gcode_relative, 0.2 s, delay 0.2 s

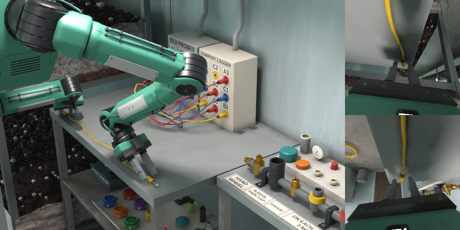R 354 -229 886, 17 -68 -71, 97 25 -1, 31. L 330 382 885, 11 70 -70, -99 15 0, 29. Base. Camera -375 -1595 1800, 47 78 -42, 85 -53 -3

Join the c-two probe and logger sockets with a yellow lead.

T1 G91 G1 X0.0 Y0.4 Z-0.6
